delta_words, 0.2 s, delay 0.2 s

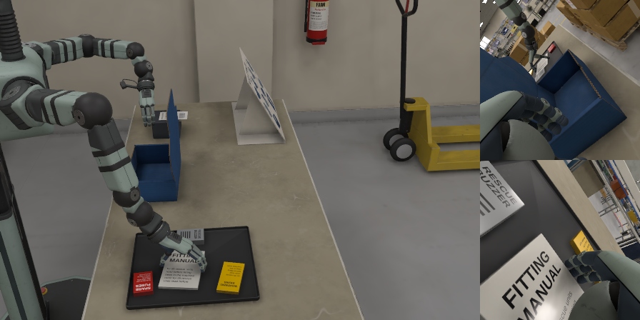R -168 964 1083, 4 100 -9, 100 -4 -7, 81, tips 12 -21 97, 18 99 99, 3 96 103, -11 96 98. L -359 834 1731, 2 99 -13, -22 14 97, 40, tips 13 -13 104, 18 -66 105, 4 -65 105, -11 -66 103. Base. Camera 975, -1 50 86, 100 1 0

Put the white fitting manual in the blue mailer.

R left 2 down 3 tipleft 1t501511504i500493502m501491501r501499500 L right 0 open 1t500499500i500501500m500500500r500500500 B500500500
